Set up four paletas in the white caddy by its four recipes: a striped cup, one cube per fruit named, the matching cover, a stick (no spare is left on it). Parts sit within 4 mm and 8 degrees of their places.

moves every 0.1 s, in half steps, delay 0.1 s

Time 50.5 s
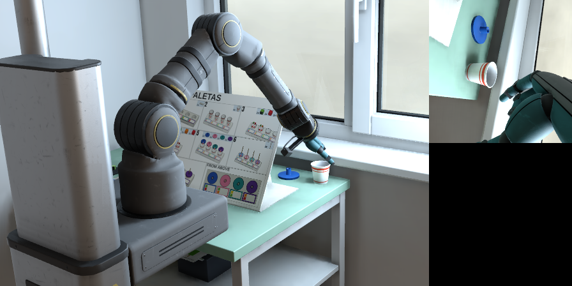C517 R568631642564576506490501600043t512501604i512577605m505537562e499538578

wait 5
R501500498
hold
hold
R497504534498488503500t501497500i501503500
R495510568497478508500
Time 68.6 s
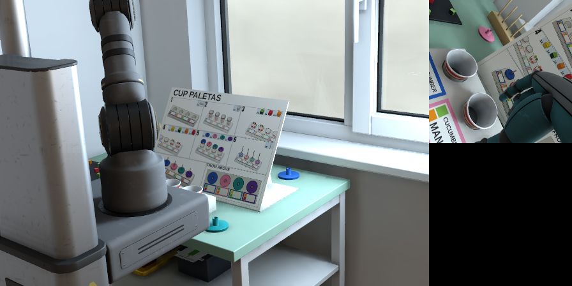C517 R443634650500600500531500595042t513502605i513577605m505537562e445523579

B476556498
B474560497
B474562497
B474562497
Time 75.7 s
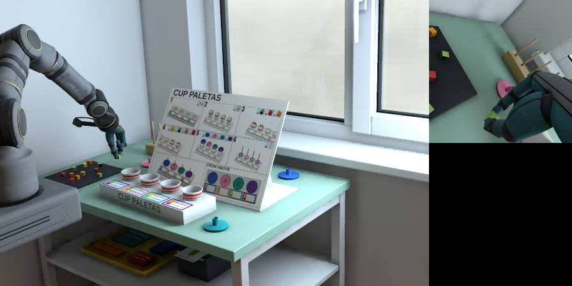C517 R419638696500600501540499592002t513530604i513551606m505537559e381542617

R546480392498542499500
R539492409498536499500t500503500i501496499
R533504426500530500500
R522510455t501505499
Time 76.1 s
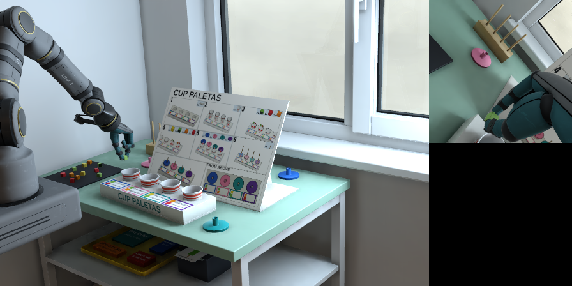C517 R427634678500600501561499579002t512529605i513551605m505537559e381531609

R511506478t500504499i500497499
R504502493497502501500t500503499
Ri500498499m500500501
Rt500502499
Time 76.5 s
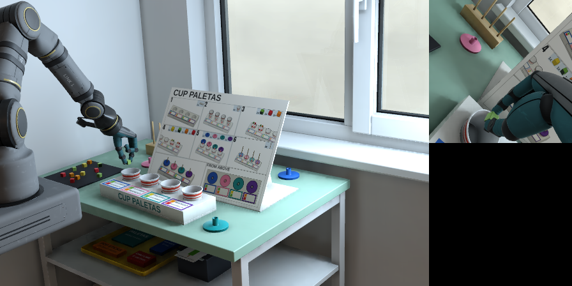C517 R429635672500600501567499574002t512529605i513551605m505537559e384530607

hold
Rt501504499i501496499
R500502500
R501514498m500500499
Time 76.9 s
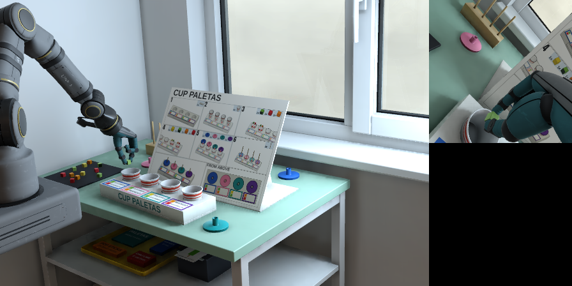C517 R429635672500600500568500574002t512529605i513551605m505537559e382530608

R501526498i500496499
R504530498
R501526498
R500516500
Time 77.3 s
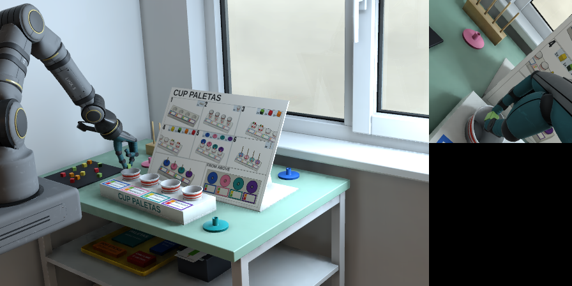C517 R429639672500600500568500574002t513529605i513550605m505537559e388531608

hold
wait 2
Rt500503499i500497499
Rt500501500i500499500
Rt500499500i500501500
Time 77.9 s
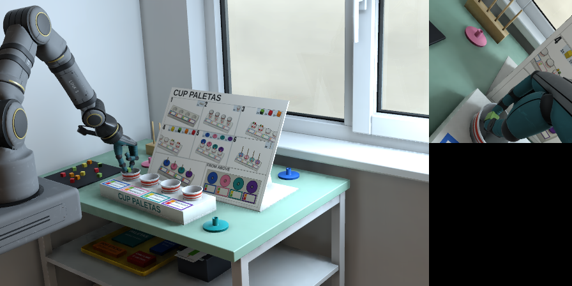C517 R429641672500600500567500574002t513529605i513550605m505537559e391532609

Rt500499500i500501500
Rt500498500i500502500
Rt500497500i500503500
hold
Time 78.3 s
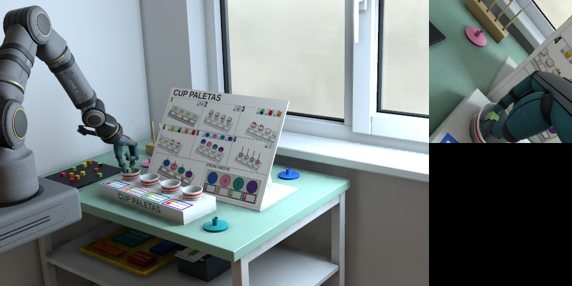C517 R429641672500600500568500574004t512527605i513552605m505537559e391532609

Rt501497500i500501500m500500502
hold
Rt500499500
Rm500500502
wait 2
R496484502t500498500i500503500e491490495
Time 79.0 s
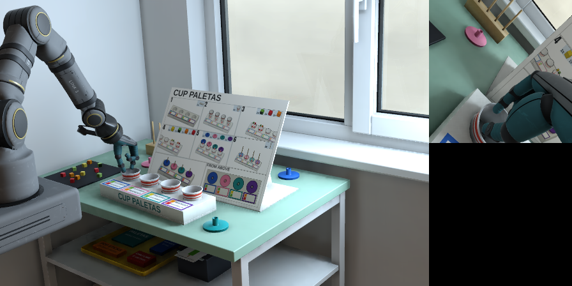C517 R429641672500600500568500574008t513524605i513554605m505536562e391532609

R491468504500498500500e466486494
R486462503e422494502
R469460516500496500500e368518514
R437462539500494500500e341540516
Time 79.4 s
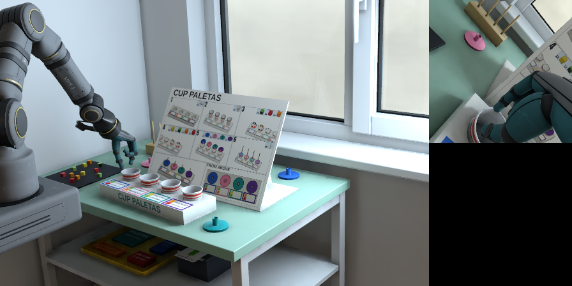C517 R428637672500600500567500574011t512522605i513556605m505537562e385530608

R407468561503490499500e348552508
R391488568501490498500e371562504
R387506567501490498500e394570501
R385516566500490500500
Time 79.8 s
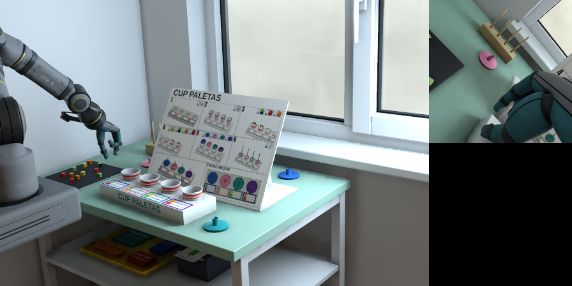C517 R414632681500600500563500577012t512522605i513557605m505537562e360538610

R387518567500490500500
R387518567500492500500
R388520566500492500500
R391524565502490501500
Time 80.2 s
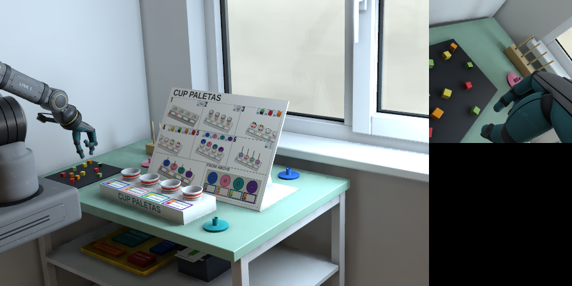C517 R396635691500600500559500581012t512522605i513557605m505537562e345551610

R404528559502490501500
R423532547502492501500e485562505
R448530532
hold
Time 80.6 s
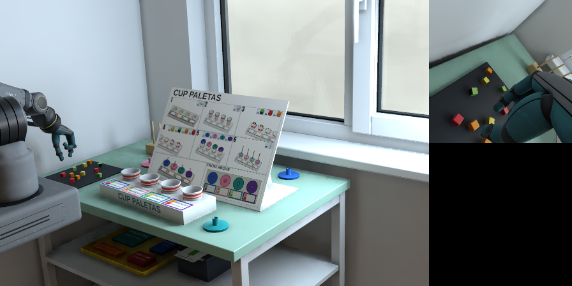C517 R375640703500600500554500584012t512522605i513557605m505537562e340564611

R492508505
hold
hold
hold
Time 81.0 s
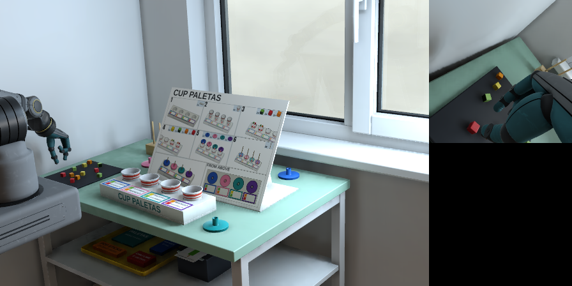C517 R372642705500600500554500584012t512522605i513557605m505537562e340567611

R504524498500498500500
R507548497
R507562497
R504556498
R503536499
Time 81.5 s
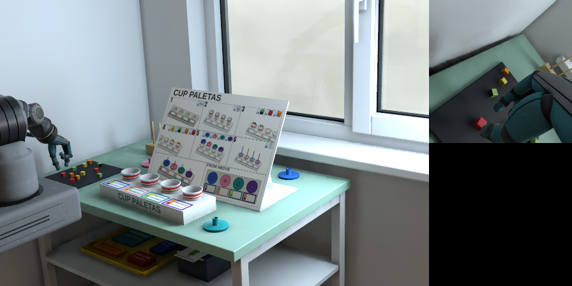C517 R372649705500600500553500585012t512522605i513557605m505537562e340570612

hold
hold
hold
Rt500505500i499497500
Rt500507500i500495500
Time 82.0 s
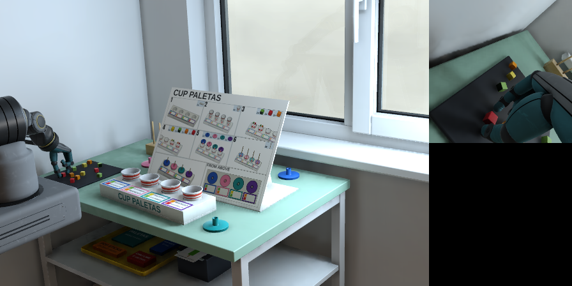C517 R372654705500600500553500585012t512522605i513557605m505537562e341573613

Ri500495500
Rt500502500i500496500
Rt500505499i500496499m500500499
Ri500496499m500500498
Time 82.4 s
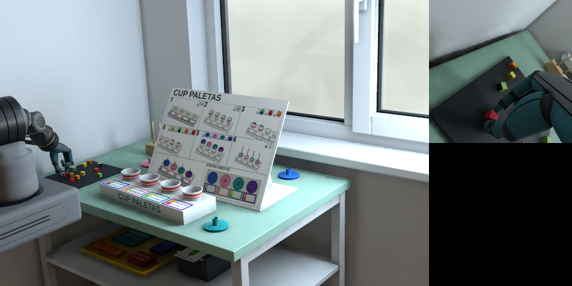C517 R372654705500600500553500585003t513528605i513552606m505537562e341573613

Ri501496499
Rm500500498
Rm500500498
Rt501504499i500497499
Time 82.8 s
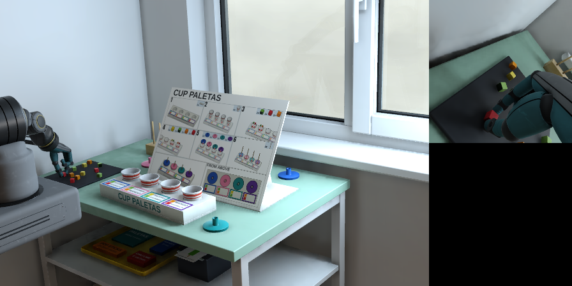C517 R372654705500600500553500585002t512529605i513551605m506537560e341573613

hold
hold
R505468496
R514440492500502500500
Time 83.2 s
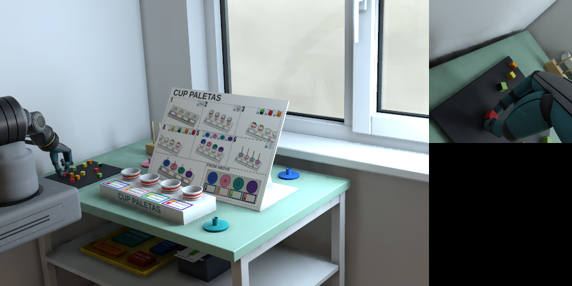C517 R372654705500600500553500585002t513529605i513551605m506537559e341573613

R540422477499506502500e495438485
R567428459499508502500e503430488
R590444444499508502500
R601460437500508500500
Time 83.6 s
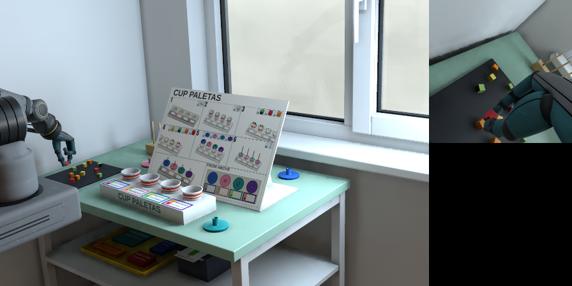C517 R378643702500600500555500583002t513529605i513551605m506537559e341563611

R608472434498508499500
R610480433498510499500
R610484433498510499500e563432503
R610484433500510500500e574434501
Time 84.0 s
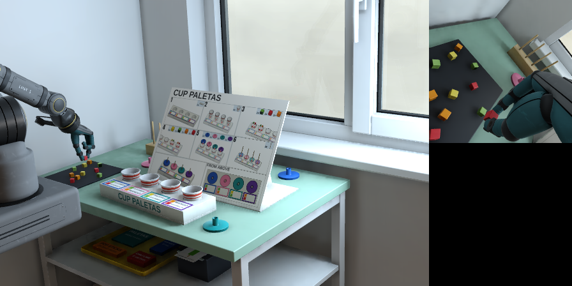C517 R396637690500600500559500581002t513529605i513551605m506537559e348549611

R610484433499508502500
R609486432499508502500
R608490434497508501500
R601496437498508499500
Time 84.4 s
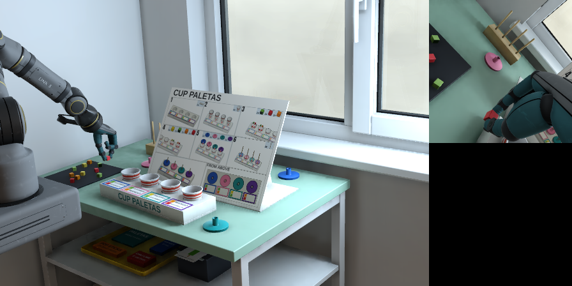C517 R416634679499600500564500577002t513529605i513551605m506537559e364536610

R584506446498508499500e642456469
R564510459500506500500
R540506477
hold
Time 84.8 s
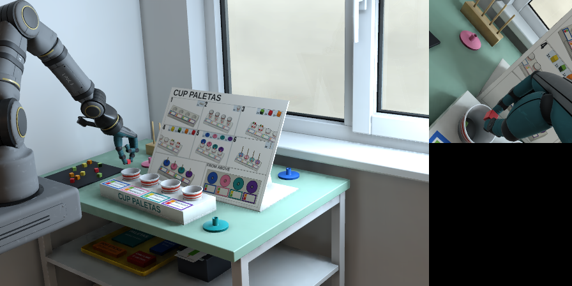C517 R431635669500600499567501574002t513529605i513551605m506537559e387528606

hold
hold
R502516497
R500530496
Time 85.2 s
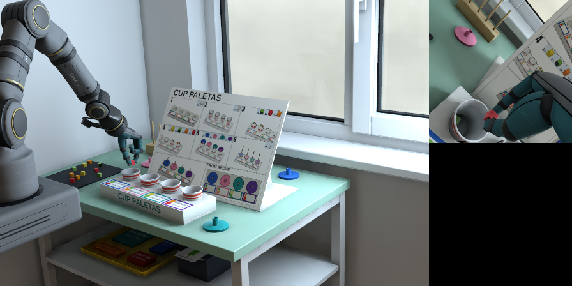C517 R433635668500600500568500574002t513529605i513551605m506537559e391528605

R502534497
R501528498
hold
R501508498
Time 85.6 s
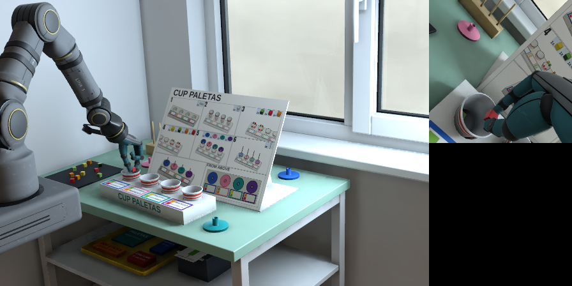C517 R433640668500600500568501574002t513529605i513551605m506537559e397530605

hold
hold
hold
Rt500503499i501498499
Rt500501500i500499500
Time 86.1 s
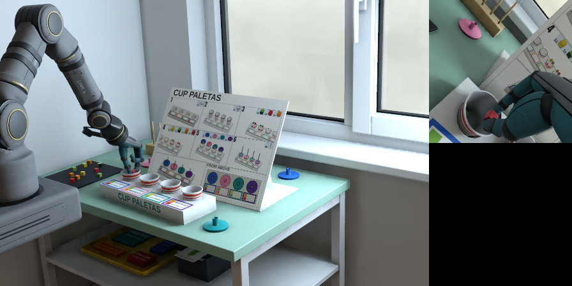C517 R433641668500600500568500574002t513529605i513551605m506537559e398530605

R502498501t500499500i500501500
Rt500498500
Rt500498500i500502500
Rt500497500i499503500
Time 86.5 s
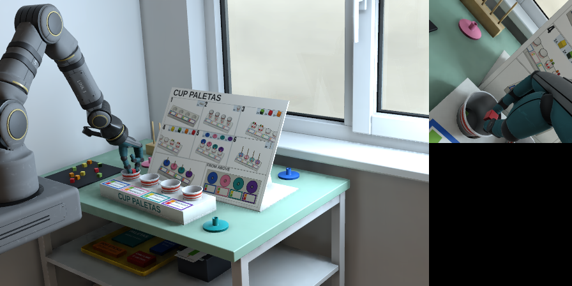C517 R433641668500600500568500574004t513528605i513552605m506537559e398530606

Rt500496500
Ri500501500m500500502
hold
hold
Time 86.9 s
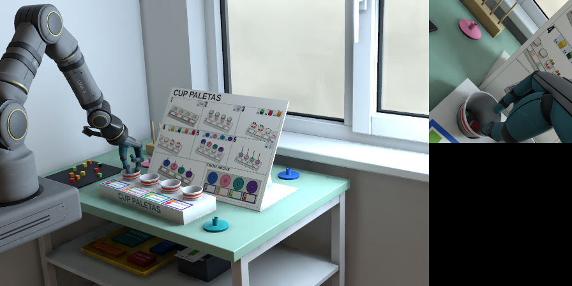C517 R433641668500600500568500574008t513524605i513554605m506537559e398530606

Rm500500502
hold
hold
R494470506502498504500t500498500i500502500
R485442517504494505500
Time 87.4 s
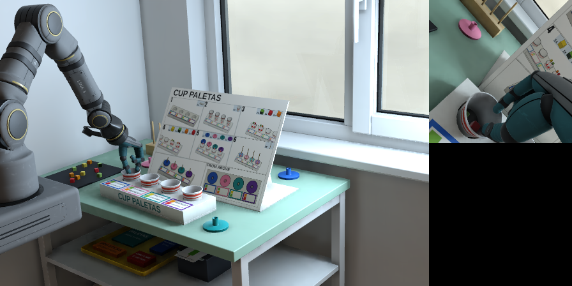C517 R433641668499600500568501574009t513524605i513554605m506537562e398530606

R460442543506488509500
R436466571510486511500
R420500590511484513500
R415522594511484513500
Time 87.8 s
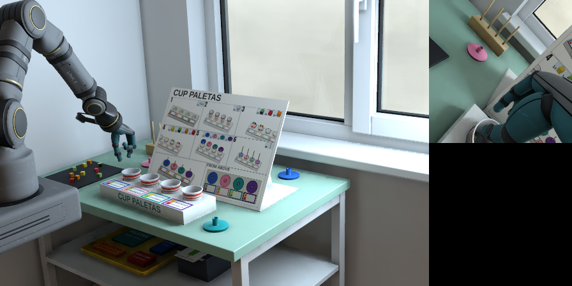C517 R427633674495600503563501577012t512522605i513556605m506537562e389528605

R416534589511484513500
R419540584512486512500
R431536573510488511500
R446530558508490510500
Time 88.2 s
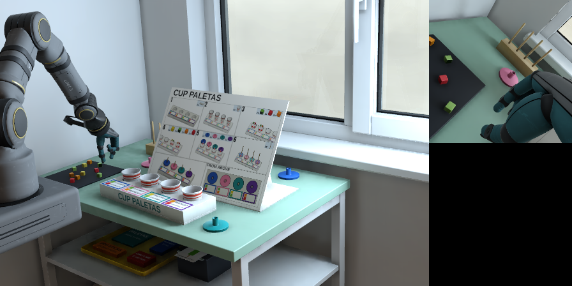C517 R410639692486599509555500584012t512522605i513556605m506537562e389535612

R467518536
hold
hold
hold
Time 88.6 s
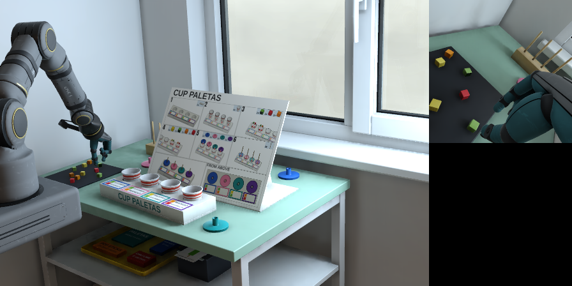C517 R404643698482598510552500586012t512522605i513556605m506537562e391541616

hold
R498524503500494500500
R493548508500490500500
R491560511
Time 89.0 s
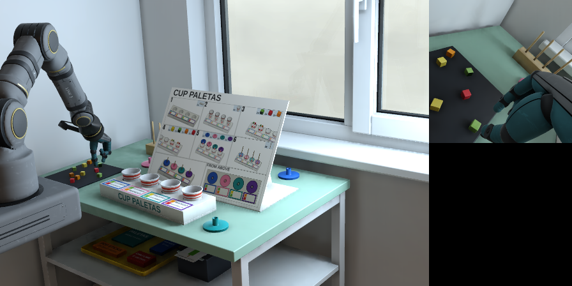C517 R403645698482598510550500586012t512522605i513556605m506537562e392541616

R492552509502494501500
R494532506
R497514501
hold
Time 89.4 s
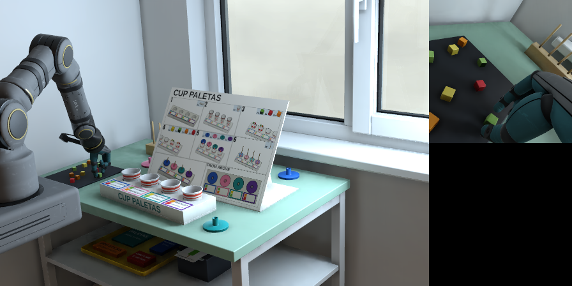C517 R402653700482598510547500588012t512522605i513556605m506537562e399549619

hold
hold
Rt500505500i499497500
Rt500507500i500495500
Ri500495500
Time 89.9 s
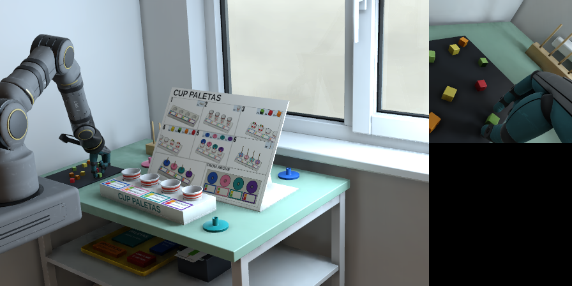C517 R402654700482598510547500588011t513523605i513556605m506537562e400550619

Rt500503499i500498499
Rt501505499i501496499m500500499
Rt500502499i500498499m499500500
Rt500504499i500496499m500500499
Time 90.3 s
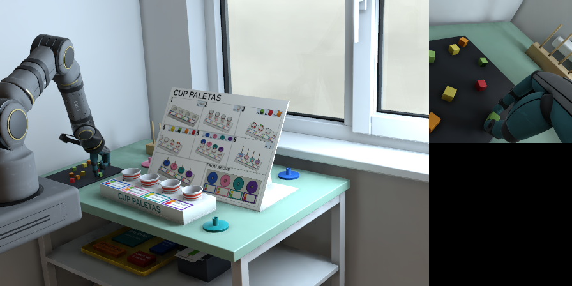C517 R402654700482598510547500588003t513529604i513551605m506537562e400550619

Rt500503499m500500498
hold
Rm500500498
hold
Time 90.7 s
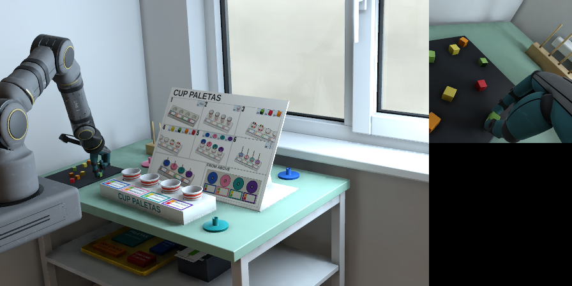C517 R402654700482598510547500588002t513529604i513550605m505537559e400550619

hold
R509472494500502500500
R520446486500504500500
R543432468500508500500
R569438448500512500500
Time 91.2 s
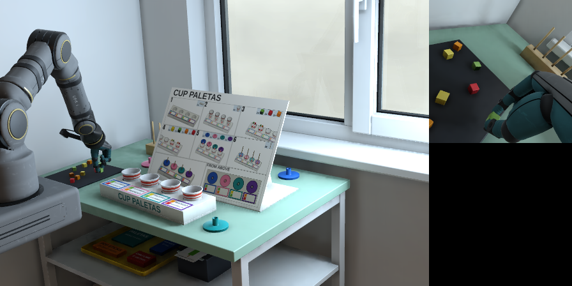C517 R403650699482598510548500588002t513529604i513550605m506537559e399546617

R587450433500514500500
R594460426500514500500
R594468421499514502500
R593474416499514502500
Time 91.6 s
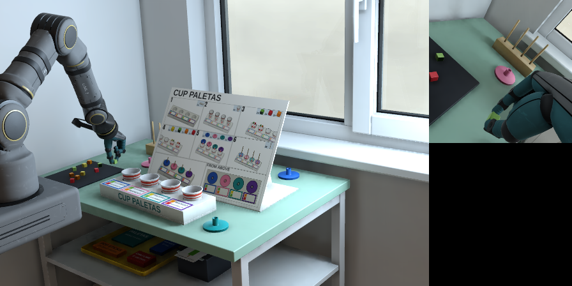C517 R419639687483598512555499583002t513529604i513550605m506537559e405536608

R587480410499514502500
R582486407500514500500
R576490406500514500500e552484422
R568494408500512500500e545488422
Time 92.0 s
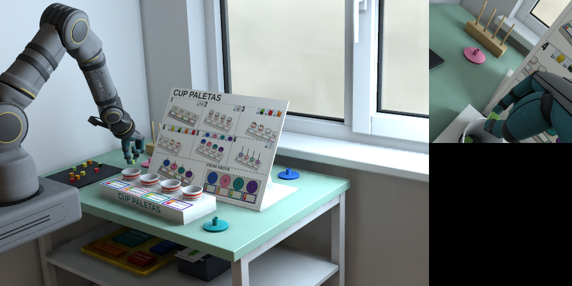C517 R432636674484598513562500579002t513529604i513550605m506537559e415531596

R557496418500510500500e534490432
R542498434500508500500e522492448
R527498460499506502500e511496470
hold
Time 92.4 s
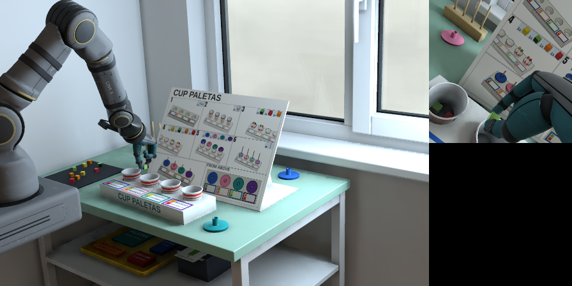C517 R444635658485598515567499574002t513529604i513550605m506537559e422529583

hold
hold
R501514498
R501528498
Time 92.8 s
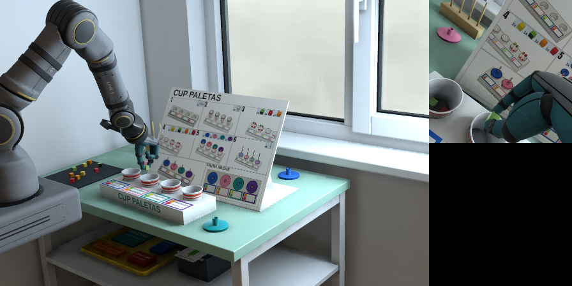C517 R444635657484598515568500573002t513529604i513550605m506537559e423529581

R501534498
R501528498
R498518499
R500508500
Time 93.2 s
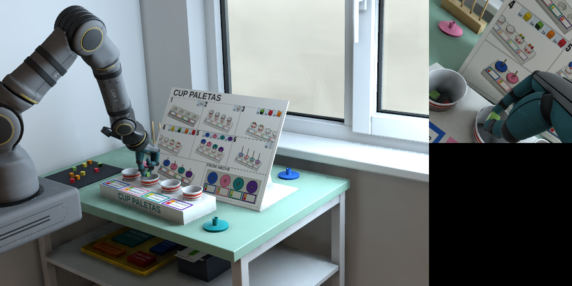C517 R445640657484598514568500573002t513529604i513550605m506537559e426533582

R500502500
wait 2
Rt500502500i500499500
Rt500501500i500499500
Rt500499500i500501500
Rt500498500i500502500
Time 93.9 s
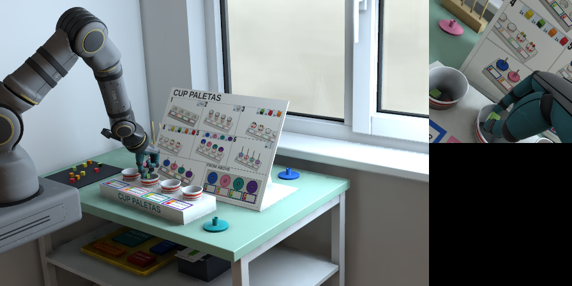C517 R444641657484598514568500573003t513529605i513551605m506537559e427534582

Rt500498500
hold
Rt500498500m500500501
Ri500501500m500500502
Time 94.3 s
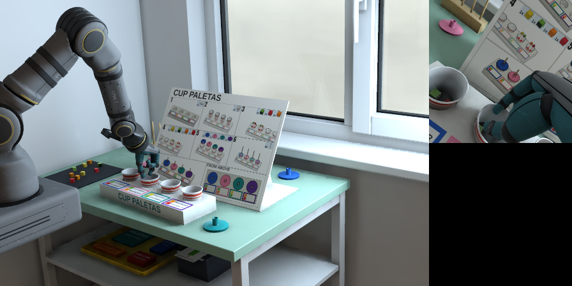C517 R444641657484598514568500573005t512527605i513553605m506537559e427534582

Rt501498500
Ri500501500m500500502
Rt500499500
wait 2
R494472506498502499500t500497500i500503500m500500501
R483446513498502496500
